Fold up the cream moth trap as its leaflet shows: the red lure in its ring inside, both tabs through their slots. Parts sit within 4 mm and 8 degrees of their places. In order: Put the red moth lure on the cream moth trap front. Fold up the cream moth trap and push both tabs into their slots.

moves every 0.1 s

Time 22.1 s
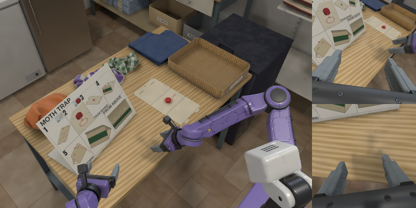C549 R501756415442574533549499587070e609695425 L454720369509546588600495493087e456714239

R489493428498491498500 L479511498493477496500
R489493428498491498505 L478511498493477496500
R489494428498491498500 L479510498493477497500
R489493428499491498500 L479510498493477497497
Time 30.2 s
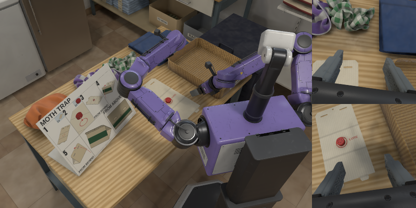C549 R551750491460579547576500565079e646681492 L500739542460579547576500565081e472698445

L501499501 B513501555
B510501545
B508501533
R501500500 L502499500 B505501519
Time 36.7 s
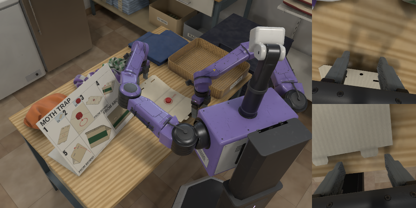C549 R555776476508599493564500577079e624696510 L479776530500600500564500577042e472715447

R491505480485500482500 L499502500500500500482
R489505482485500483500
R493503487489500487500
hold
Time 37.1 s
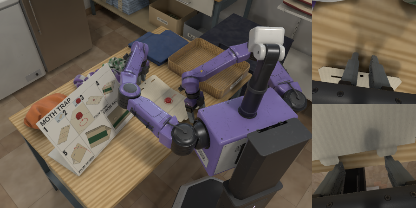C549 R552778470527594478564500577079e613700508 L478776530500600500564500577024e472715447

hold
hold
hold
hold
R496499503 L502498498
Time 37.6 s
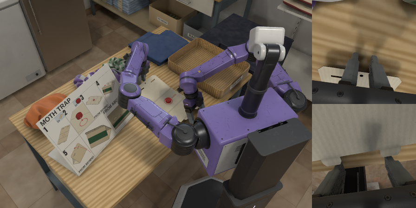C549 R552778469529593476564500577079e611701508 L478776530500600500564500577024e472715447

R493499505 L504496496
R492497506 L504496496
R494496505
R496494504
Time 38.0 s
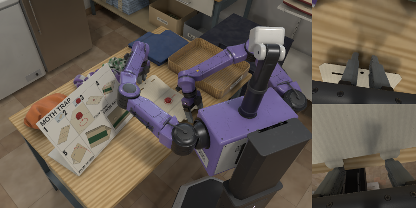C549 R550777470529593476564500577079e610701507 L479775529500600500564500577024e471714446

R496494505 L502501499500500500500
R495494505504500505500
R493494506509500511500
R492493507513500516500
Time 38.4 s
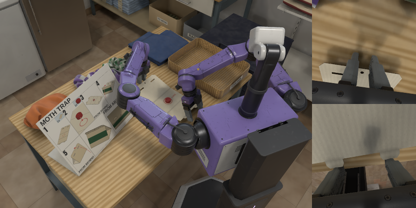C549 R549775471526594479564500577079e611699507 L479775529499600501564500577024e471714446

R491492508515500518500
R491492509515500518500
R490493509515500518500
R491495508511500513500
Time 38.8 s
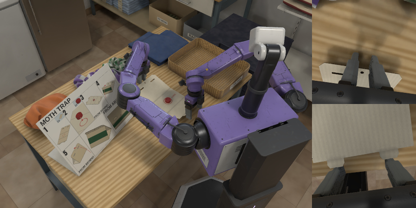C549 R547772473506600495564500577079e617694508 L479775529499600501564500577024e471714446

R492498507
hold
R498500502
hold
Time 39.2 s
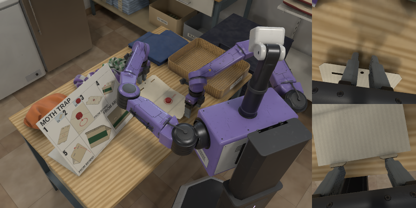C549 R545772474500600500564500577079e618693508 L479775529499600500564500577024e471714446

hold
R500499500499500499500 L504492498
R501497499 L506483496500500500500
R500493500500500501500 L509475493501500501500
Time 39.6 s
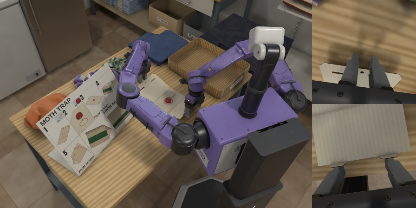C549 R545771474501600499564500577079e618693508 L480772528499600500564500577024e470713445

R497490502503500504500 L512472491502500502500e493490489
R493487506506500507500 L514469488503500504500
R489484510507500509500 L517469486504500505500
R486483513507500508500 L518472484504500505500
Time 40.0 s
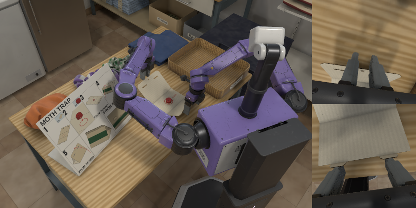C549 R543768476495600504564500577079e620691507 L484763525495600504564500577024e468709441

R484482514506500507500 L519478484503500504500
R482484516505500506500 L516484486
R480486517505500506500 L513490489
R478491519505500506500 L511493491499500499500
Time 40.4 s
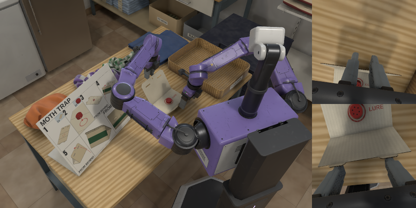C549 R538762481487599510564500577079e620688506 L490757520492599507564500577024e466705438

R476495520505500506500e492497496 L510494492
R476500520506500507500 L510495492498500498500
R478504518507500509500 L510496492498500497500
R480506517510500511500 L510496492498500497500
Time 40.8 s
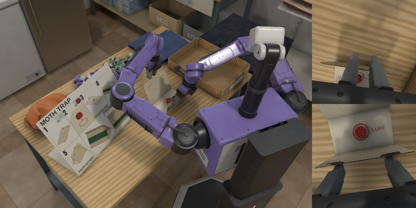C549 R529762488479596518564500577079e618688505 L493755517494600505564500577024e466704437

R482507516512500514500 L510496492498500498500
R483506514512500514500 L513496490498500498500
R485506512510500513500 L515496487497500497500
R487506510508500511500 L519497484497500496500
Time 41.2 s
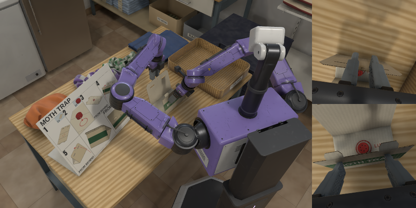C549 R523764492465589529564500577079e617688505 L498753514497600503564500577024e466704436

R490506509507500509500 L522498481496500496500
R493505507507500508500 L523500481495500494500
R495504505507500507500 L523503481493500492500
R496504503506500507500 L519506483491500490500
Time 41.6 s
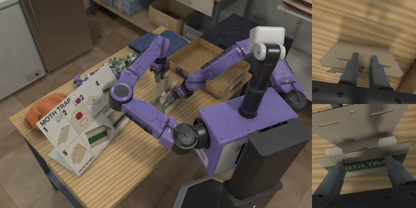C549 R521765495457583536564500577079e617689505 L505753508504600497564500577024e465704435

R497503502506500507500 L516509486490500488500
R498503502505500506500 L512509490489500487500
R499502501504500505500 L509508493490500488500
L506506496493500492500
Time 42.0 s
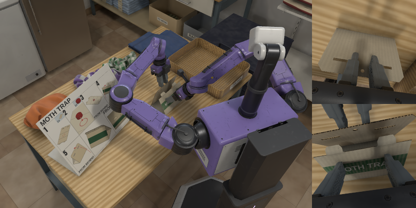C549 R520766495451577541564500577079e617689505 L509756504517597485564500577024e465707436

R499500500 L503503498
hold
hold
hold
L501501499
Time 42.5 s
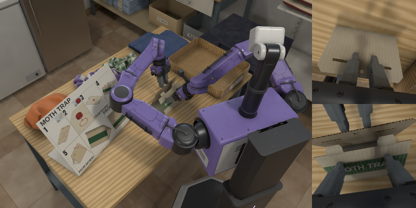C549 R520766495451577541564500577079e616689505 L510757504519597484564500577024e465708437

L503502497
R501500500 L504502496
R501500500501500500500 L505502496
L505502496
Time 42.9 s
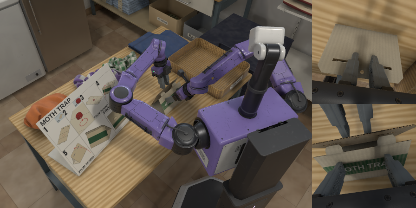C549 R520766495451577541564500577079e616689505 L511757503519597484564500577024e464708436

R500500500 L505503496
L505503496
L505504495
L505504495
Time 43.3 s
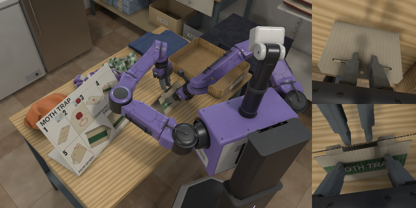C549 R520766495451577542564500577079e616689505 L512759502519597484564500577024e464709436

L505504496
L504503497
L503502498
hold
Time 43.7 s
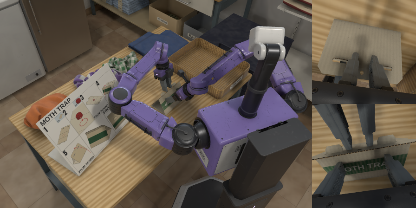C549 R520766495451577541564500577079e616689505 L513759501519597484564500577024e464710436

hold
R506498495 L496499503
R513494489 L491497508
R521485482 L486489512
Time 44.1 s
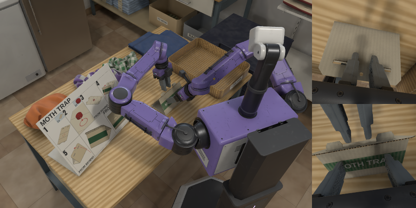C549 R523765493451577542564500577079e617688505 L512759502519597484564500577024e464710436

R526475478 L485481513
R529466476 L485470512
R529462476500500500515 L487462511500500500540
R524465480 L489457510500500500540
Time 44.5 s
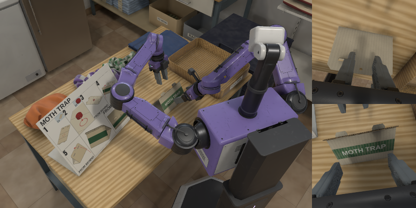C549 R531756486450576542564500577091e624682503 L507751506519597483564500577036e466705437

R519472484 L491458509500500500540
R511483491 L492465507500500500530
L494475505
R501498499 L496485503
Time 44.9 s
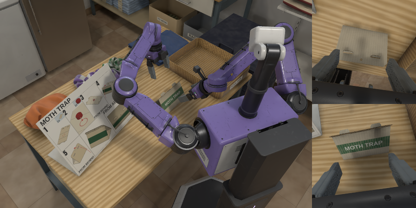C549 R536749482451576542564500577094e629678502 L505738508520597484564500577094e469698438

hold
hold
hold
hold
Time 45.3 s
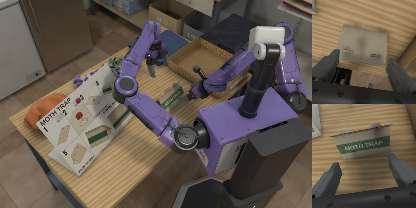C549 R536749482451576542564500577094e629678502 L504737509520597483564500577094e469697438

hold
hold
hold
hold
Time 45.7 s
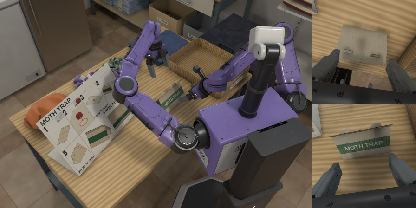C549 R536749482451576542564500577094e629678502 L504737509520597483564500577094e469697438

hold
hold
hold
hold
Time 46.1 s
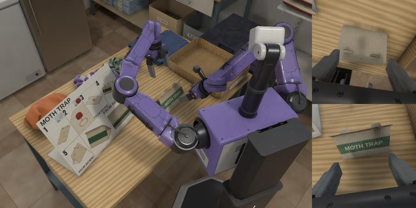C549 R536749482451576542564500577094e629678502 L504737509520597483564500577094e469697438

done
